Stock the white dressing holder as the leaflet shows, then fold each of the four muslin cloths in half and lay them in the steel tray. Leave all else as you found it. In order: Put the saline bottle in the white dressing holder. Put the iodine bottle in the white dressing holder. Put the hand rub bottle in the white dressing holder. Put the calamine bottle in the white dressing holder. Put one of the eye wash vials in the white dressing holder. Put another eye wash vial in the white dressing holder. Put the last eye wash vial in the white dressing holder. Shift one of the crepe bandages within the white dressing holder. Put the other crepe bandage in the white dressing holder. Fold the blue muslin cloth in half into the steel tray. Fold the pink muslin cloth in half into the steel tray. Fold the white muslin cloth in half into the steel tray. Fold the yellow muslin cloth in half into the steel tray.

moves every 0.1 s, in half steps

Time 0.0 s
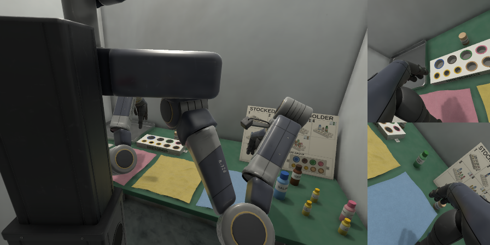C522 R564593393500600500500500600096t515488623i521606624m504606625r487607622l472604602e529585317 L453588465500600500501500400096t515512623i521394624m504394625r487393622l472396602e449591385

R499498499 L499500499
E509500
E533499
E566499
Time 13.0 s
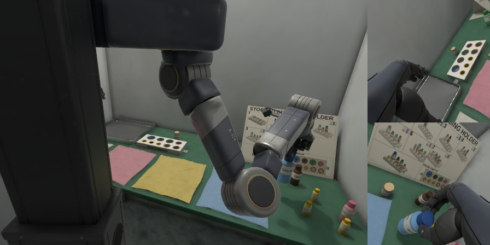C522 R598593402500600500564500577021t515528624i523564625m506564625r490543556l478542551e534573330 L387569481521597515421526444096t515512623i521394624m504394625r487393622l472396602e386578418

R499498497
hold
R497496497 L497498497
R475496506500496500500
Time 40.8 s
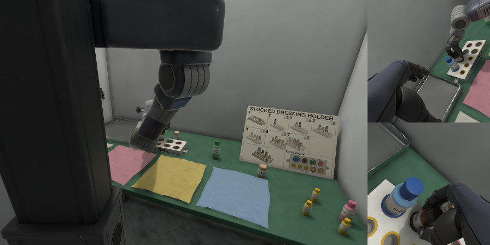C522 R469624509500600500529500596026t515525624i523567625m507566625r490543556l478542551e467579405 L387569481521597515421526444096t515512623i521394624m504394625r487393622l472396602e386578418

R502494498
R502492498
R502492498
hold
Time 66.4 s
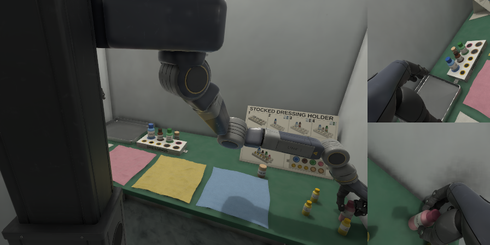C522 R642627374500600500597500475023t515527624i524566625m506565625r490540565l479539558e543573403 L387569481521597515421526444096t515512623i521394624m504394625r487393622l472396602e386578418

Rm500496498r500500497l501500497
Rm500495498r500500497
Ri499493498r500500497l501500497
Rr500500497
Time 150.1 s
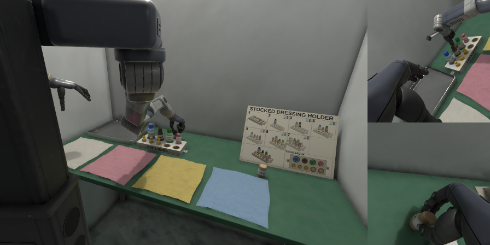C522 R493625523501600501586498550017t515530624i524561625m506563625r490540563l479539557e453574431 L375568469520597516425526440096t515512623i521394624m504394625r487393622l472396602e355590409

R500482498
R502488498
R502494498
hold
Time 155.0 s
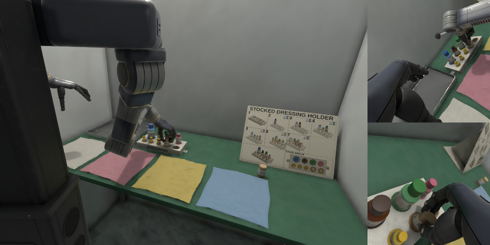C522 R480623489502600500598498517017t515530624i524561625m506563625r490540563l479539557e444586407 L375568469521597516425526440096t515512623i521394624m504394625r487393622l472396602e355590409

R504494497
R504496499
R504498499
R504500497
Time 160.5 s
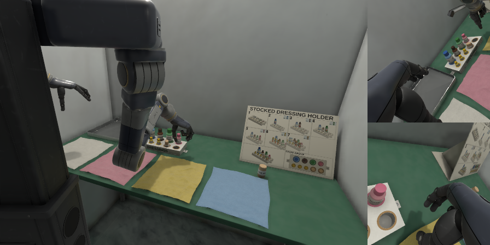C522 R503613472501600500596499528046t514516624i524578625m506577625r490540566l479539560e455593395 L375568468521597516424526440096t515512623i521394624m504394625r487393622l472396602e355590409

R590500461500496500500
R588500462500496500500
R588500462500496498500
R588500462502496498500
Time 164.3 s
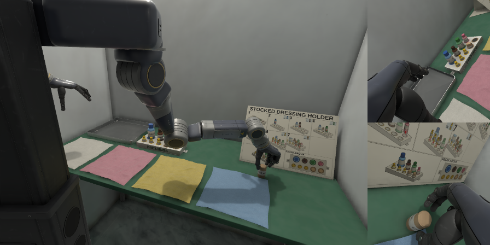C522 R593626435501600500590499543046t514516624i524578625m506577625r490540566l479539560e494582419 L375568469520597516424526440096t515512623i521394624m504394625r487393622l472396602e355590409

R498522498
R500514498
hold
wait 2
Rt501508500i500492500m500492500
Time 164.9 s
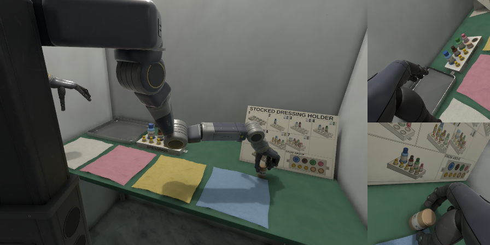C522 R593629435502600500590498543046t514516624i524578625m506577625r490540566l479539560e493582418 L375568469520597516424526440096t515512623i521394624m504394625r487393622l472396602e355590409

Rt501512500i500488500m500489500
Rt500502500i500499500m501500500
Rt500502500i500500499m501500500r500500499l500500498
Rt500502500i500496500m500496500r500500501l501500500
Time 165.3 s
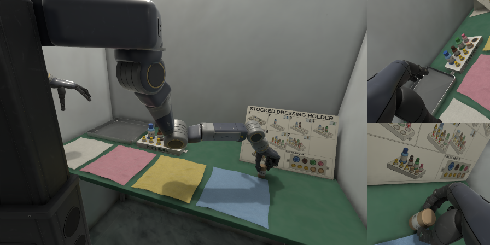C522 R593628435502600500590498543034t515523624i524572625m507572625r490540566l478539559e493582418 L375568469520597516424526440096t515512623i521394624m504394625r487393622l472396602e355590409

Rt500503500i500496500m500495500r500500501
Rt500504500i500496500m500495500l500500501
Rt500502500i500499500m500499500r500500499
R498498498t500502500r500500498l500500498
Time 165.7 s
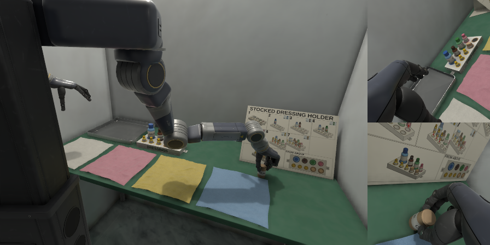C522 R593628435502600500590498543026t515526624i524567625m507567625r490540566l478539560e493582418 L375568469520597516424526440096t515512623i521394624m504394625r487393622l472396602e355590409

Rt500502500i500499500m500499500r500500497
Rl500500498
Rt500503500i500498500m500498500r500501498
Rm500498499l500500499
R500494498m500498499
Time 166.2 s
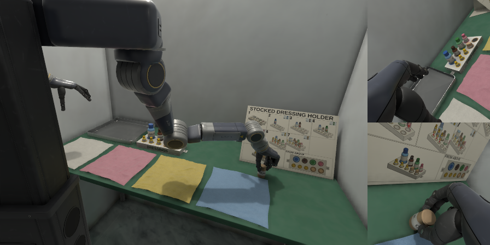C522 R593628435502600500590498543023t515528625i524566625m507565625r490541563l478539557e493582418 L375568469520597516424526440096t515512623i521394624m504394625r487393622l472396602e355590409

R500488498t500503499i500498499m500497499
R500484498i500498500
R498482498t500502500m500499500
R498482498m500499500
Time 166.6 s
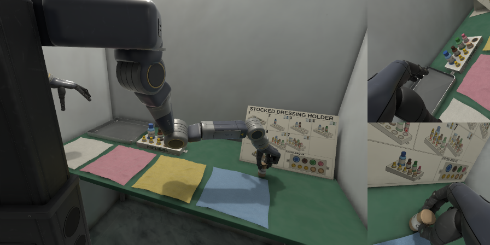C522 R593625434502600500590498543021t515528624i524564626m507564625r490541563l478539557e494582419 L375568469520597516424526440096t515512623i521394624m504394625r487393622l472396602e355590409

R498482498
R498486500m500498500r500500501
Ri500498500l501500501
R500498498
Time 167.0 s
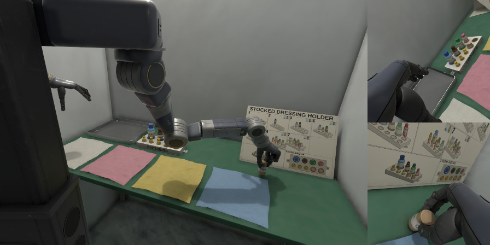C522 R593623435502600500590498543020t515528625i524564626m507563625r490541563l479539557e494582419 L375568469520597516424526440096t515512623i521394624m504394625r487393622l472396602e355590409

hold
Rt500502500m500498500
Rr500499501
R494484501
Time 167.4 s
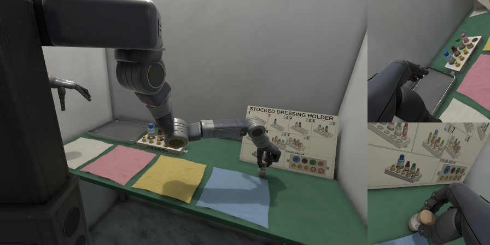C522 R593623435501600500590499543019t515529625i524563626m507563626r490540564l479539558e494582419 L375568469520597516424526440096t515512623i521394624m504394625r487393622l472396602e355590409

R485462505t500503499i499498499e488494513
R468452513500502500500m500498499
R447460521
R432476526500504502500i500499500l500500501
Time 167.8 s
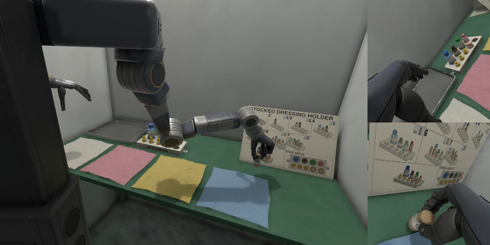C522 R585615439502600500591498542017t515529624i523562625m507562625r490540565l479539558e488582421 L375568469520597516424526440096t515512623i521394624m504394625r487393622l472396602e355589408

R422488530
R419496533498504502500
R419498533499506504500
R419498533499506504500
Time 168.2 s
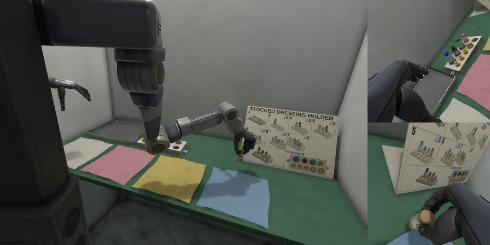C522 R567614446500600500593500538017t515530624i524562625m507562625r490540565l479539559e475587416 L375568469520597516424526440096t515512623i521394624m504394625r487393622l472396602e355589409

R419498533499504504500e448514474
R419498533499504504500e454512473
R417498533498504502500e459512468
R419498533500504502500
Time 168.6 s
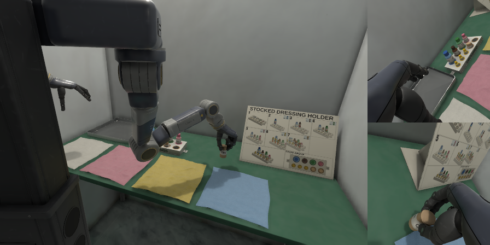C522 R549614454499600499594502535017t515530624i524562625m507562625r490540565l479539559e464590409 L375568469520597516424526440096t515512623i521394624m504394625r487393622l472396602e355590409

R419498533501504504500
R419498533499506504500
R419498533
R419498535498504502500
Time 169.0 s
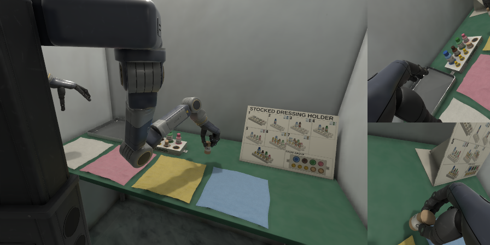C522 R531613462497600499595503531017t515530624i524562625m507562625r490540565l479539559e459592402 L375568469520597516424526440096t515512623i521394624m504394625r487393622l472396602e355590409

R419498535499504504500
R419498533499504504500
R419498533499504504500
R421498534498506502500
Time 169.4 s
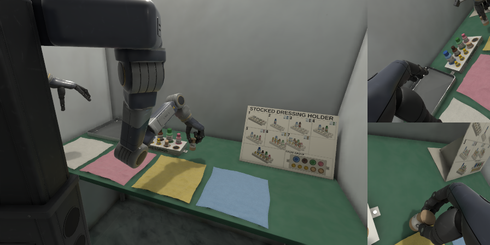C522 R513613469495600498596506528017t515530624i524562625m507562625r490540565l479539559e455592400 L375568469520597516424526440096t515512623i521394624m504394625r487393622l472396602e355590409

R422498538498504502500e469486517
R428500545500502502500
R434502554
R448508554
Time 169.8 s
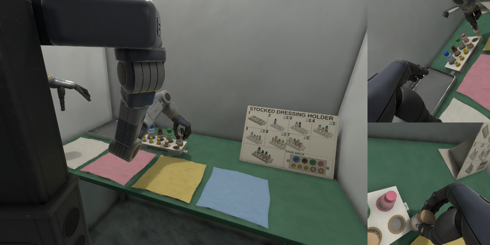C522 R498613481494600498596506526017t515530624i524562625m507562625r490540565l479539559e449588404 L375568469520597516425526440096t515512623i521394624m504394625r487393622l472396602e355589408

R463514540
R480520522500500502500
R492522510
R498518502
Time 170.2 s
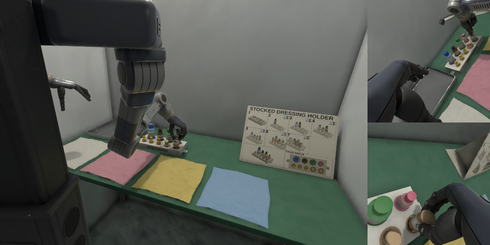C522 R494618486493600498596507526017t515530624i524562625m507562625r490540565l479539559e447587407 L375568469521597516425526440096t515512623i521394624m504394625r487393622l472396602e355589408

R502510498
hold
hold
R500498498
R500500498
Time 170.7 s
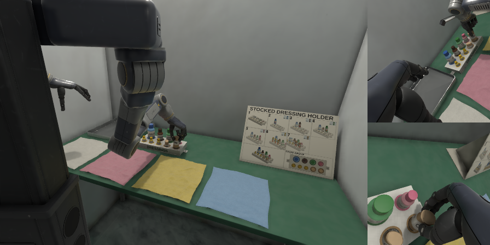C522 R494619485493600498596507526017t515530624i524562625m507562625r490540565l479539559e448587407 L375568469521597516425526440096t515512623i521394624m504394625r487393622l472396602e355589408

R501502496
R503504495
R502506498
R500506498
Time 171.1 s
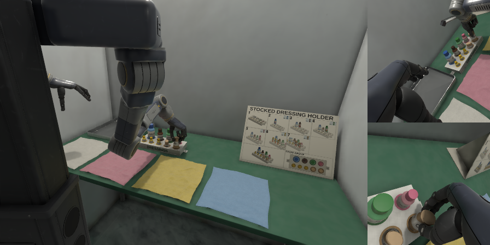C522 R494620485493600498596507526017t515530624i524562625m507562625r490540565l479539559e448587406 L375568469521597516425526440096t515512623i521394624m504394625r487393622l472396602e355589408

hold
R502500498
hold
R504500499
R504502499
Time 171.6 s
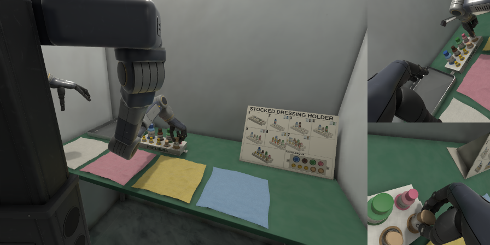C522 R494621485493600498596507526017t515530624i524562625m507562625r490540565l479539559e448588406 L375568469521597516425526440096t515512623i521394624m504394625r487393622l472396602e355589408

R504502499
R502504498
R500506498
R500506498
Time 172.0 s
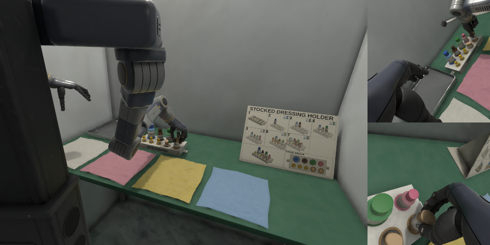C522 R494622485493600498596507526017t515530624i524562625m507562625r490540565l479539559e448588406 L375568469521597516425526440096t515512623i521394624m504394625r487393622l472396602e355589408

R500504498
hold
R500500498
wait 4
R502500498
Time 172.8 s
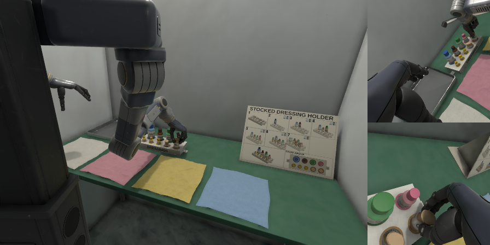C522 R494622485493600498596507526017t515530624i524562625m507562625r490540565l479539559e448588406 L375568469521597516425526440096t515512623i521394624m504394625r487393622l472396602e355589408

hold
hold
hold
R502496498
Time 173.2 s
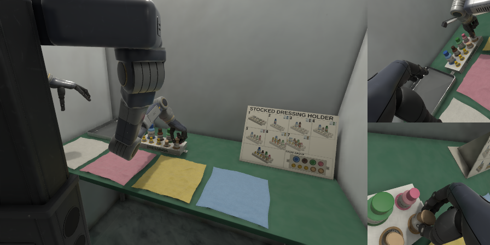C522 R494622485493600498596507526017t515530624i524562625m507562625r490540565l479539559e448588406 L375568469521597516425526440096t515512623i521394624m504394625r487393622l472396602e355589408

R504492497
hold
R504496499
R504498499
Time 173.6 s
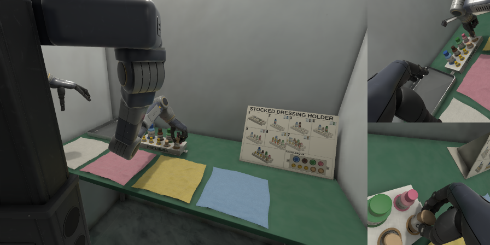C522 R495621485493600498596507526017t515530624i524562625m507562625r490540565l479539559e448588406 L375568469521597516425526440096t515512623i521394624m504394625r487393622l472396602e355589408

R504500497
hold
hold
hold
R502502498
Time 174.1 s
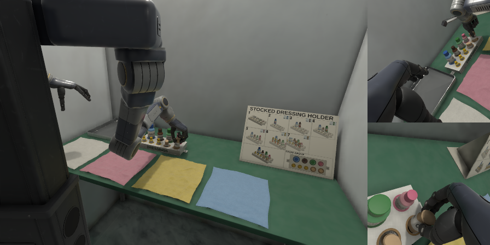C522 R495622485493600498596507526017t515530624i524562625m507562625r490540565l479539559e449588406 L375568469521597516425526440096t515512623i521394624m504394625r487393622l472396602e355589408

R502506498
R500508498
R500508498
hold
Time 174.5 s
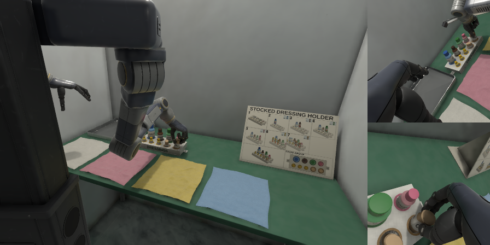C522 R495623485493600498596507526017t515530624i524562625m507562625r490540565l479539559e449588406 L375568469521597516425526440096t515512623i521394624m504394625r487393622l472396602e355589408

hold
hold
R498500498501500496500
R493500497502500491500
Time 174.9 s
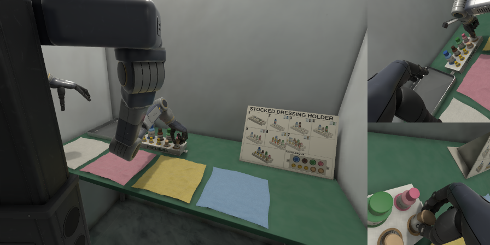C522 R495624485495600499596505526017t515530624i524562625m507562625r490540565l479539559e449588405 L375568469520597516425526440096t515512623i521394624m504394625r487393622l472396602e355589408

R491502498502500491500
R491502498502500491500
R493504497503500493500
R495504497501500496500
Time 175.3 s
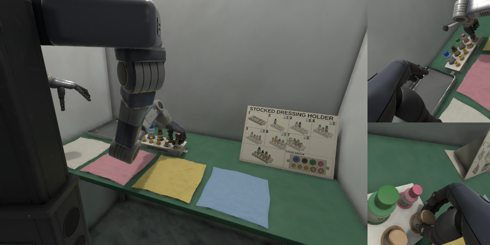C522 R493624485501600500596499526017t515530624i524562625m507562625r490540565l479539559e449589402 L375568469521597516425526440096t515512623i521394624m504394625r487393622l472396602e355589408

R497504496501500496500
R498506498
R500508498
R500508498
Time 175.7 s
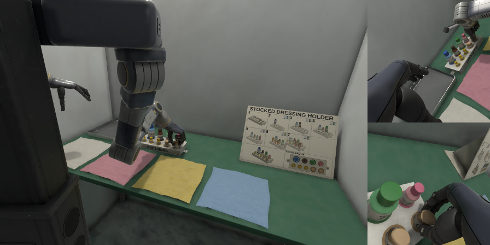C522 R493626485503600501596497526017t515530624i524562625m507562625r490540565l479539559e450590401 L375568469521597516425526440096t515512623i521394624m504394625r487393622l472396602e355589408

R500508498
R500506498500500498500
hold
hold
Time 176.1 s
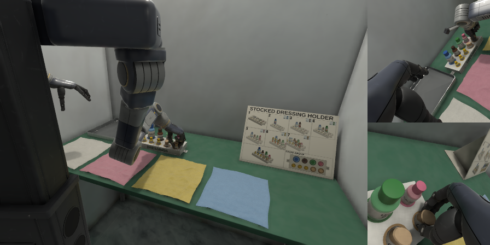C522 R493627485504600500596496526017t515530624i524562625m507562625r490540565l479539559e450590401 L375568469521597516425526440096t515512623i521394624m504394625r487393622l472396602e355589408

hold
Rt500501500i500501500m499500500
Rt500497500i500505500m500505500r500500501
Rt500492500i500509500m500510500l500500501
Rt500491500i500510500m500510500r500500501
hold
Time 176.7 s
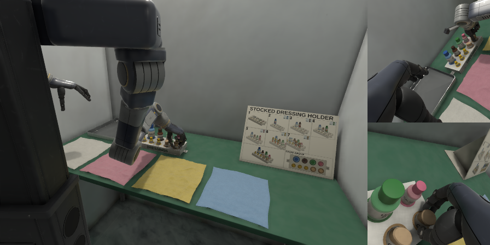C522 R493627485504600500596496526032t515523624i524570625m507571625r490540566l479539559e450590401 L375568469521597516425526440096t515512623i521394624m504394625r487393622l472396602e355589408

hold
hold
hold
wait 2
R500484498
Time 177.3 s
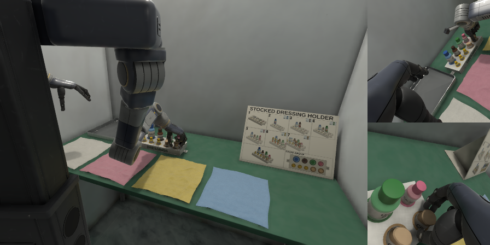C522 R493627485504600500596496526038t515520624i524573625m506573625r490540566l479539560e450590401 L375568469521597516425526440096t515512623i521394624m504394625r487393622l472396602e355589408

R501470496
R503464493
R505466493
R508468490500498500500
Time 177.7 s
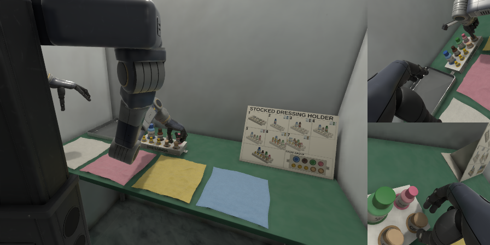C522 R493620484504600500596496526038t515520624i524573625m506573625r490540566l479539560e449590402 L375568469521597516425526440096t515512623i521394624m504394625r487393622l472396602e355589408

R511468485500494500500
R514472481500494500500
R516478478502494500500e502504489
R511488485
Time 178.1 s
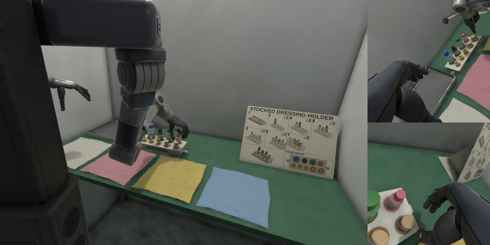C522 R496614481504600501595496530038t515520624i524573625m506573625r490540566l479539560e450590400 L375569469521597516425526440096t515512623i521394624m504394625r487393622l472396602e355589408

R503496495500498500500
hold
hold
hold
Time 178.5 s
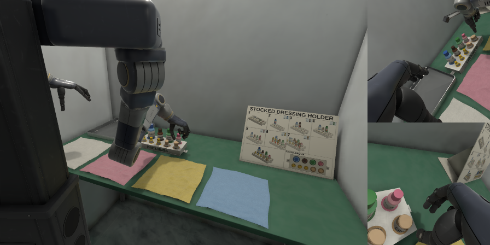C522 R497614480504600501595496531038t515520624i524573625m506573625r490540566l479539560e450591399 L375569469521597516425526440096t515512623i521394624m504394625r487393622l472396602e355589409

B498494495
B494483486
B489471477
B485461469
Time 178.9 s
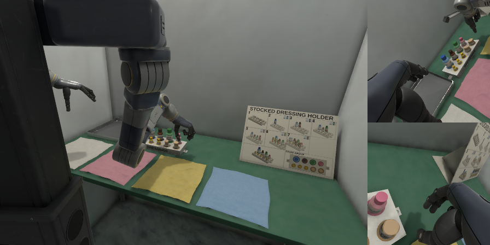C522 R506614475504600500596496528038t515520624i524573625m506573625r490540566l479539560e458591396 L384569468522596515423526443096t515512623i521394624m504394625r487393622l472396602e363590408

B481452462
B479446457
B477443454
B476442452
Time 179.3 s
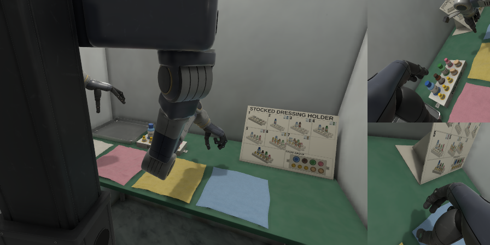C522 R545614453504600500599496515038t515520624i524573625m506573625r490540566l479539560e485591381 L423568462523597512416526453096t515512623i521394624m504394625r487393622l472396602e393590406

B477443453
B479447457
B481453462
B484461468
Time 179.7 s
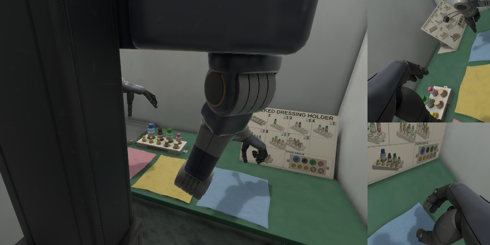C522 R580614425503600500600497502038t515520624i524573625m506573625r490540566l479539560e511591362 L460568450524597509410526465096t515512623i521394624m504394625r487393622l472396602e422589399

B489471476
B494483485
hold
hold
